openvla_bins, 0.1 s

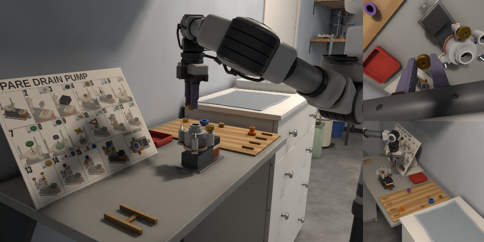R 30 -52 966, -2 97 26, 44 24 -87, 23. Base. Camera 363, 1 -97 -26

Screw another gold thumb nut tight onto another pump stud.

123 130 118 129 108 123 33 128 128 128
